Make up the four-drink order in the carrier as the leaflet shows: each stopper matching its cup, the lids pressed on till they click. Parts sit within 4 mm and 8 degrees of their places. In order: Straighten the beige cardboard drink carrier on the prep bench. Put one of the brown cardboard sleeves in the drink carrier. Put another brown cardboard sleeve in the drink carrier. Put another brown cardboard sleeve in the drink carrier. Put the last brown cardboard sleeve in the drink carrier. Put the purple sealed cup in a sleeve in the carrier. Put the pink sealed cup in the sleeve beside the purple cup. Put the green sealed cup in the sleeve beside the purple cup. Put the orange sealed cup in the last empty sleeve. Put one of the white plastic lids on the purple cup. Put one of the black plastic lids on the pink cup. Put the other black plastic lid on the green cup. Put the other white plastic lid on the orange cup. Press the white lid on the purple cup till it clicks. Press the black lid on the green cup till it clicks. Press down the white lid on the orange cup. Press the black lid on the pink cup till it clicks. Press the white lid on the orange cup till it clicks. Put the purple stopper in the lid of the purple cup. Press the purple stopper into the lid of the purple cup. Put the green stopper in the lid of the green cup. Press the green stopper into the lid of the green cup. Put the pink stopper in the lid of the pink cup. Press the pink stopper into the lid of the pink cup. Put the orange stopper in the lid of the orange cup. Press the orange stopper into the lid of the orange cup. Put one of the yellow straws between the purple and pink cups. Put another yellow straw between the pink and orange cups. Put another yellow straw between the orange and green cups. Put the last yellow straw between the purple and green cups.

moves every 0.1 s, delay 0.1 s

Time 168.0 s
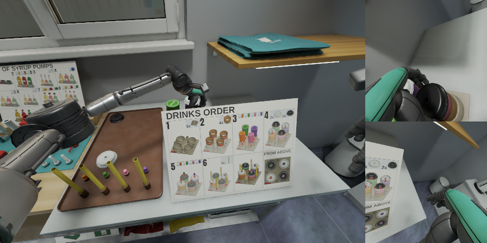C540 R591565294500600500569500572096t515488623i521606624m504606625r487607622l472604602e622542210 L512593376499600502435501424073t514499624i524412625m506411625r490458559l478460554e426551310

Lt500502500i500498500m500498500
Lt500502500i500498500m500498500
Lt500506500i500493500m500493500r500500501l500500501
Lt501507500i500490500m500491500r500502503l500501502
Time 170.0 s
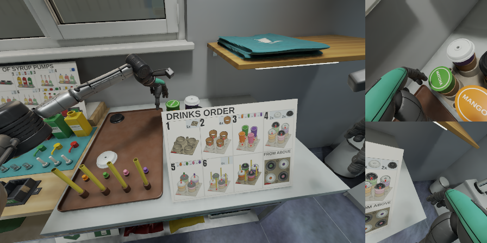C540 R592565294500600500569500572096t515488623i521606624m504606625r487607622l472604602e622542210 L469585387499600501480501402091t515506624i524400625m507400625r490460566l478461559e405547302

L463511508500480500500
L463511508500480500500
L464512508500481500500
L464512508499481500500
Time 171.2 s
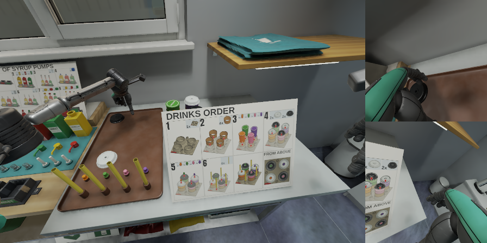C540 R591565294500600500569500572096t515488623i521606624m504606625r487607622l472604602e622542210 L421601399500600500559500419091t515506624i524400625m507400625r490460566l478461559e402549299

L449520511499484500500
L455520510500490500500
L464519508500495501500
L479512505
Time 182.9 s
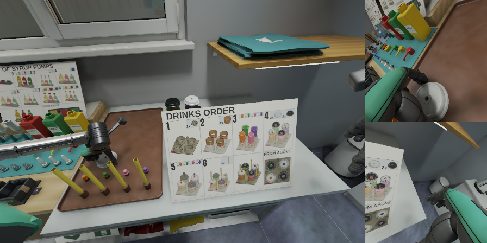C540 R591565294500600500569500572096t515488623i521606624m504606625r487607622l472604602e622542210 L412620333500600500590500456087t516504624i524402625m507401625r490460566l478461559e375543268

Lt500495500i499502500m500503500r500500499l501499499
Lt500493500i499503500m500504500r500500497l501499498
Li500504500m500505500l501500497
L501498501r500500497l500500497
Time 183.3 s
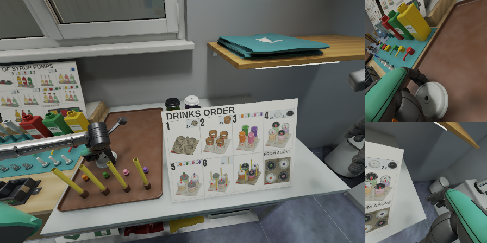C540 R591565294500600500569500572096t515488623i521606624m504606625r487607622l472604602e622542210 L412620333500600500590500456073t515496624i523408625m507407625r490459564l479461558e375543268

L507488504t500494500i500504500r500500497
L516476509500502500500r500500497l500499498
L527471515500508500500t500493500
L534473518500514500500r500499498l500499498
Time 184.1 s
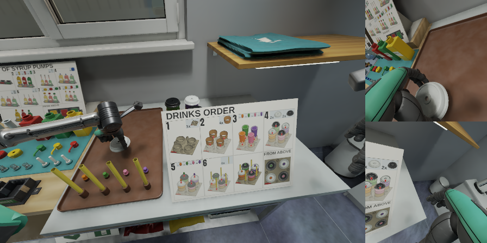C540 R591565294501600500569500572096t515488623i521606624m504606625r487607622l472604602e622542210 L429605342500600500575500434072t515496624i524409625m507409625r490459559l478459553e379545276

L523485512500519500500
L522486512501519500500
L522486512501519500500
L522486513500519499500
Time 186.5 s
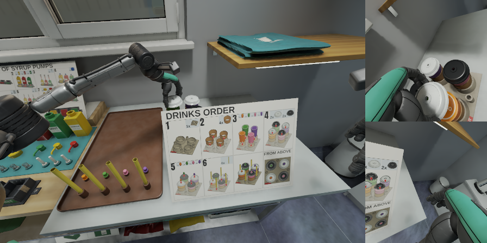C540 R591565294500600500569500572096t515488623i521606624m504606625r487607622l472604602e622542210 L485576373500600500447500415072t516496625i524409625m507409625r490459559l478459553e406544302

L499502500
L500510499
L501520499501500501500
L500527498501500502500
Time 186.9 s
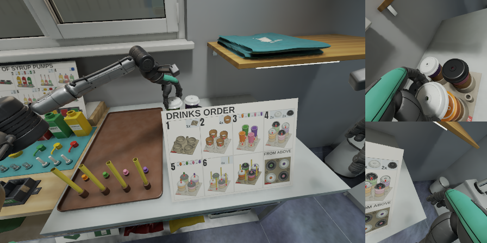C540 R591565294500600500569500572096t515488623i521606624m504606625r487607622l472604602e622542210 L485579372500600500447500415072t516496625i524409625m507409625r490459559l478459553e405545302

L500528498501500502500
L500524499
L500519500
L500515500
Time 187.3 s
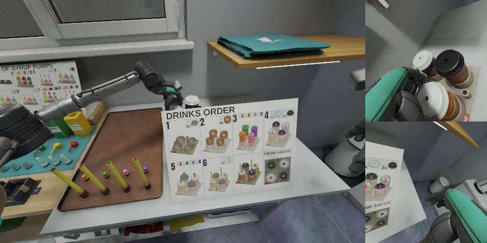C540 R591565294500600500569500572096t515488623i521606624m504606625r487607622l472604602e622542210 L486589372498600501447500415072t516496625i524409625m507409625r490459559l478459553e405548301

L500511500
L500507500
hold
hold
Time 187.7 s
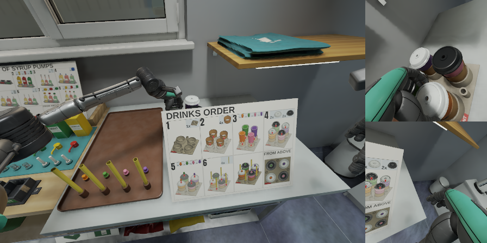C540 R591565294501600500569499572096t515488623i521606624m504606625r487607622l472604602e622542210 L486593372498600502447500415071t516495625i524409625m506409625r490459559l478459553e405550301

hold
Lt500496500
Lt500499500i500501500m500501500
Lt500501500i500499500m500499500
Lt500501500i500498500m500498500
Lt500501500i500498500m500498500
Lt500502500i500498500m500498500
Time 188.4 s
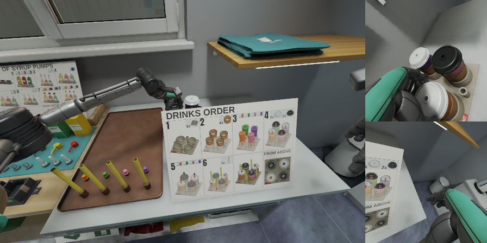C540 R591565294500600500569500572096t515488623i521606624m504606625r487607622l472604602e622542210 L486593372498600501447500415075t516498625i524407625m506407625r490459559l478459553e405550301

Lt500503500i500497500m500497500
Lm500497500
Lt500501500i500498500m500499500r500500501l500500501
Lr500501503l500501503
L500498499t500501500i499500500r500502503l500501504
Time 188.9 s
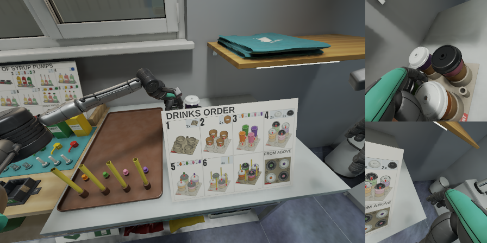C540 R591565294500600500569500572096t515488623i521606624m504606625r487607622l472604602e622542210 L485594372498600501447500415082t516501624i524404625m507404625r490459560l478459554e405550301

L500492499i500501500r500502503l501501504e499494500
L500485500r500500502
L500477500r500500502
L500475499l500500501
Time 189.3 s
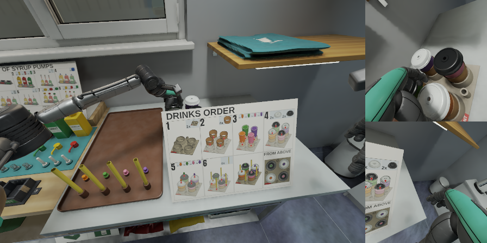C540 R591565294501600500569499572096t515488623i521606624m504606625r487607622l472604602e622542210 L485590372498600501447500415082t515502624i524405625m507404625r490461564l479461558e405549301

L500482499r500500502l500500501
L500492500
Lr500499501
hold
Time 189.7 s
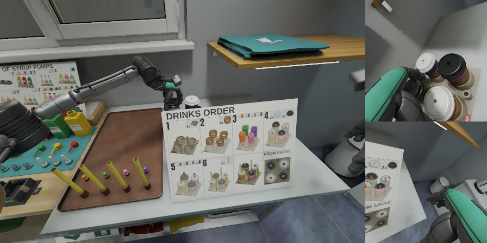C540 R591565294500600500569500572096t515488623i521606624m504606625r487607622l472604602e622542210 L485584372498600501447500415082t515502624i524405625m507404625r490460566l479461559e405547302

L501500501t500497500i500505500m500503500
L507500509500498500500t500492500i500510500m500509500
L514500518500497500500t499488500i500514500m500513500
L518500522499497499500t499489500i500514500m500512500
L518500523500497499500t500489500i500506500m500511500
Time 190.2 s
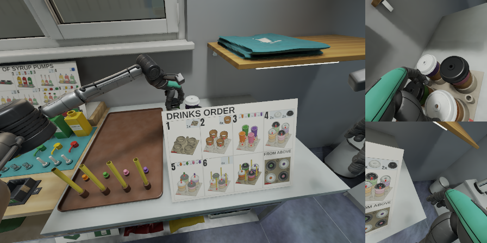C540 R592565294501600500569499572096t515488623i521606624m504606625r487607622l472604602e623542210 L488584376498600501449500414066t515494625i524415625m506413625r490460566l479461559e409547304

L517499523500496499500t500497500i500504500m500505500
L517499523500496499500t500497500i500502500m500504500
L518500523500497499500t500497500
L518501523500497500500e530494509
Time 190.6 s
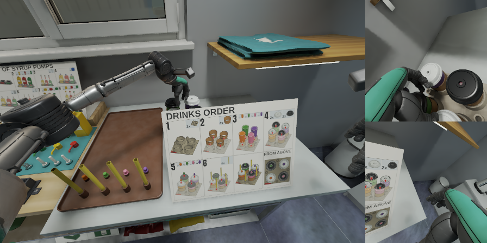C540 R591565294501600500569499572096t515488623i521606624m504606625r487607622l472604602e622542210 L496584385499600500453500412049t515486625i524423625m506422625r490460566l479461559e420547309

L518500523500496500500t501486498i499507499m500507499r500500498l500500498
L517499523501496499500t500497500i500501500m500501500r499500500l501500500
L517501521501496499500t500502500i500499500m500498500r500500501l500500501
L515503518500497500500m500496501
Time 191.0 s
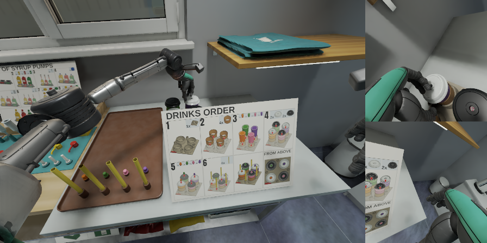C540 R591565294501600500569500572096t515488623i521606624m504606625r487607622l472604602e622542210 L503583395500600500457500410034t516477624i523427625m506427625r490460565l479461558e434544312

L511507513500498500500
L507512509
L502514505
L500513503
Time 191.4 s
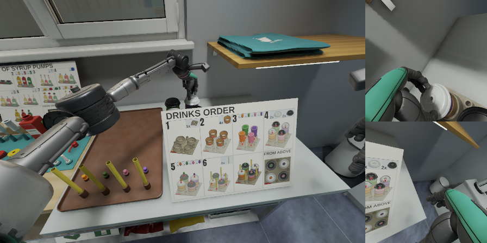C540 R591565294500600500569500572096t515488623i521606624m504606625r487607622l472604602e622542210 L508586401500600500460500408044t515483624i524424625m506423625r490460566l478461560e445544313

L499511502
L498515502
L497518503i500499501
L497520503t500499500i500498501
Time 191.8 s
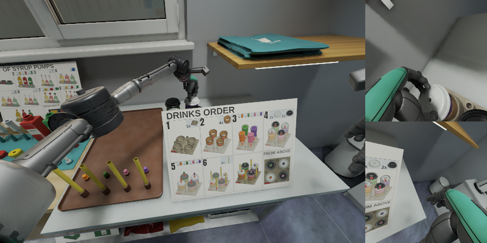C540 R591565294501600500569499572096t515488623i521606624m504606625r487607622l472604602e622542211 L508588403501600502460502408043t515484624i524425625m506425624r490460566l478461560e446546313

L496521503t500498500m500497501
Li500496501m500496502
Lt500497500m500495502
Lt500496500i500495501
Lm500494502
L496524503
L496527504t500495501i500494502m500493503
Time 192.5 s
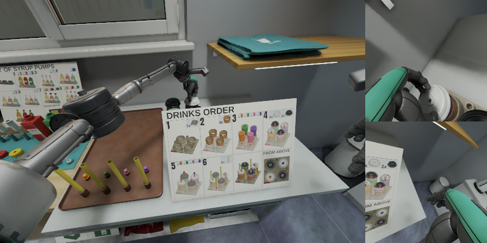C540 R591565294501600501569499572096t515488623i521606624m504606625r487607622l472604602e623543211 L508589403502600502460502408044t515485624i524426625m506426624r490460566l478461560e447546314

L496528504
Li500493502m500492503
Lt500495500
Lt500495500i500492501m500492502
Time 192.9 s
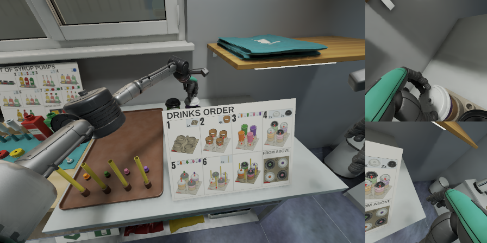C539 R592565294501600501569499572096t515488623i521606624m504606625r487607622l472604602e623543212 L509588404502600502460503409043t515484625i523426626m506425625r490460566l478461560e447546315

L496527505
L496515505
L494502504t500495499i501492500m500493502
L487493503i501493500
L476485499
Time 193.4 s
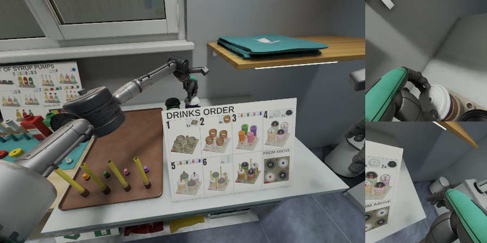C540 R591565294500600500569499572096t515488623i521606624m504606625r487607622l472604602e622542211 L508588403501600501460501408045t516481625i524421626m506421626r490460566l478461560e447546313

L461484493m500500499e459495497
L451490489t500496499i499504499m500506498r500500499l500500499e450499494
L452499490t501489498i499508499m500510497r500500497l501500497e454503492
L462505493500501500500t501483496i499511498m500512497e465505492
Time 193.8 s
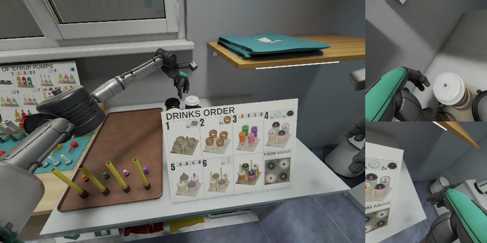C540 R591565294500600500569499572096t515488623i521606624m504606625r487607622l472604602e622542210 L494583401500600501460501408044t515478624i524418626m506419626r490460566l478461560e432545312

L477508497t500508501i500502500m500501500r500500501l500500501
L488512498m500496501l500500502
L495514499
L497514501
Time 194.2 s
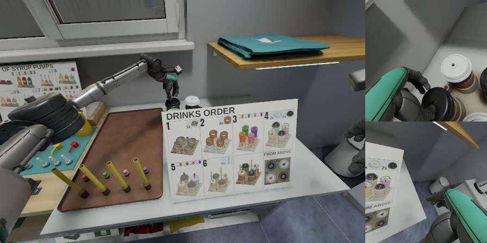C540 R592565294501600500569500572096t515488623i521606624m504606625r487607622l472604602e622542210 L483587399500600500459501409037t516477624i524425625m506426625r490460565l479461559e422547309

L498514502
L498517502
L498521502t499501501
L497524503m500500501
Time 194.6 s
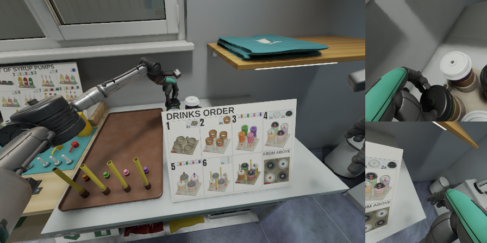C540 R592565294501600501569499572096t515488623i521606624m504606625r487607622l472604602e622543211 L482589400501600501459501409044t516483624i524424625m506424625r490460566l479461559e422548310

L497525503t499500501
hold
Lt498500501
Li500498501m501499501
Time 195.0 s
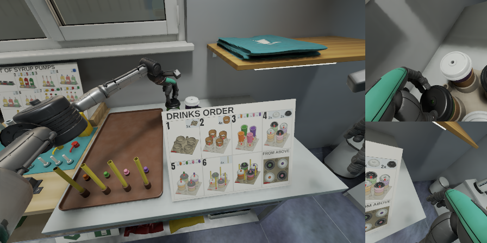C539 R591565294500600501569499572096t515488623i521606624m504606625r487607622l472604602e622543211 L482589401501600501459501409044t516483624i524425625m506425625r490460566l479461559e423549311

Lt498499501m501498502
L496527502
L496529503
Li500497500m500497501
Lt497499500
hold
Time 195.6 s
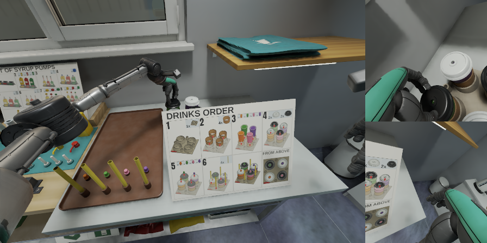C539 R591565294500600501569499572096t515488623i521606624m504606625r487607622l472604602e622543212 L482589401501600501459502409043t516483625i524425626m507425625r490460566l479461559e423549311

hold
L496516503m500496502
L497502501t497498501i501496501
L498492492t496499501
L501485479i500499500
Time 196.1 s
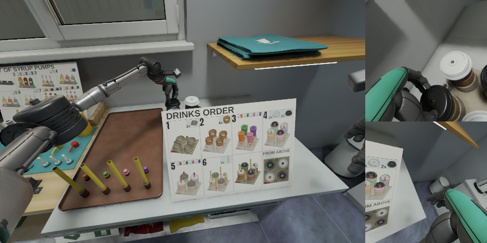C540 R591565294500600500569499572096t515488623i521606624m504606625r487607622l472604602e622543211 L482589400500600500459500409044t516482625i524422626m507424625r490460566l479461559e422548310

L505485461501499500500t501501500i500502500m500500499e471495489
L508491449t502501499m500502499e468496486
L508499451500499500500t502501499i500502500
L506503462
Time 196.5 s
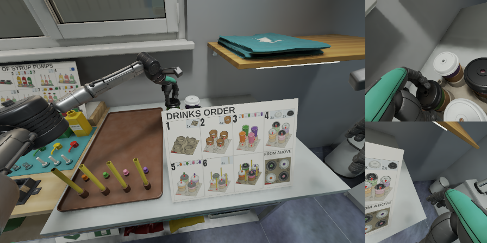C540 R591565294500600500569500572096t515488623i521606624m504606625r487607622l472604602e622542210 L483584386500600501460501408045t514482625i524422626m506422626r490460566l479461559e412546306

L504509476
L503513487
L501515494
L500514499
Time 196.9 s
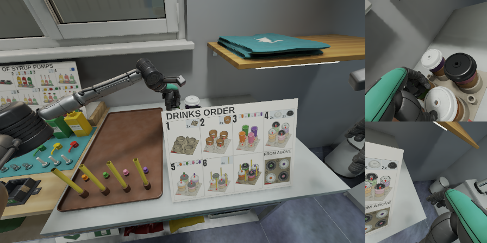C540 R591565294500600500569500572096t515488623i521606624m504606625r487607622l472604602e622542210 L485587374500600501461501408045t514483624i524423626m506423626r490460566l479461559e406548302

L499514501
L498518501
L498522502t501499500
L499521502m500499501
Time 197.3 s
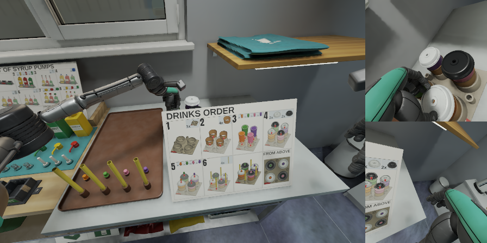C540 R591565294501600500569499572096t515488623i521606624m504606625r487607622l472604602e622543211 L485590375501600501461501408045t514484624i524424626m506424625r490460566l479461559e406549303

hold
L498521501t502497501
Li500500499
Lt502496501m500498501
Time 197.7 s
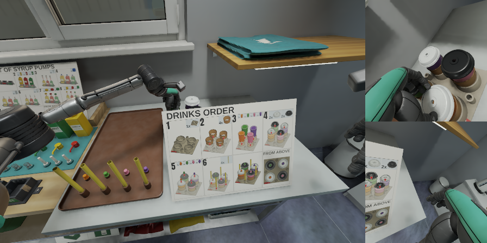C540 R591565294501600501569499572096t515488623i521606624m504606625r487607622l472604602e622543211 L485590375501600501460501408045t514485624i524424626m506425624r490460566l479461559e406550303

Lm500497502
Lt502497501
L499522501t501495500i499502500m500501501r500500499
L498524502t501490499i499504500m500503500r500500497l500500498
L498526502t502487498i499505500m500505499
Lt502487499i500504500m500504500r500500497l501500497
Lt501489499m500502500r500500497
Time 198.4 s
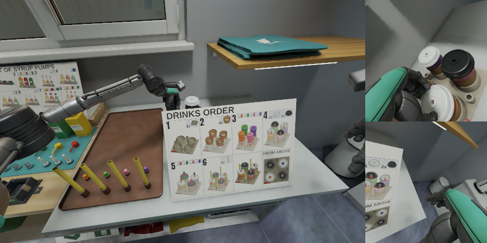C540 R591565294501600501569499572096t515488623i521606624m504606625r487607622l472604602e622543211 L485590376501600500460501408043t514484624i523425625m506428624r491460563l479461558e406550304

Lt501491500i500503500m500499501l501499498
Lt501493500i500502500m500497501r500500497l500500498
Lt501494500i500501500l500500498
Lm500496501r499499499l500499498
Lt501495500l500499500
L498518502r499499501l500500501
L498507501t501496500m500496501r500500502l500501502
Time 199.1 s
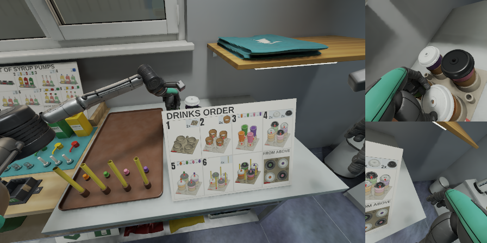C540 R591565294500600501569499572096t515488623i521606624m504606625r487607622l472604602e622543211 L485590375501600500461501408043t514484624i523425625m506429624r490459559l479459554e406550304

L500495502i500501500r500500502
L504484502
L517480501r500500501l501500501e513490509
L533486501t500502501i500499501m500498501r500500502l500500502
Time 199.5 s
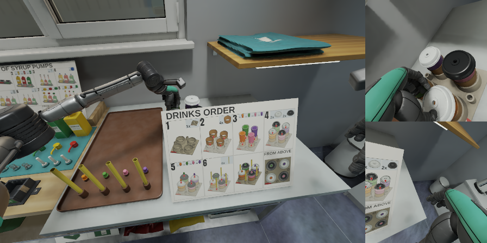C540 R591565293500600500569500572096t515488623i521606624m504606625r487607622l472604602e622542209 L485587374500600500461500408041t515481624i523425625m506425625r490459562l478460556e407548302

L544495502
L547500504m500499500r500500502l500500502
L541502503r500500502
L532503502500501500500r500500502
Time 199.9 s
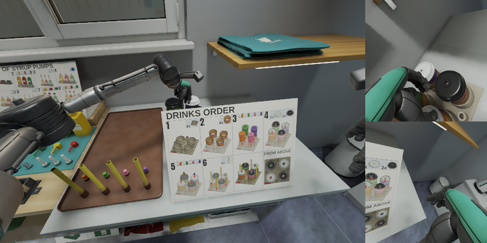C540 R591565294501600500569499572096t515488623i521606624m504606625r487607622l472604602e622542210 L501584375500600500461500408044t515483625i523424626m506423626r490459564l478460558e419547308

L520506501l501500501
L512510500
L505514500
L501515501
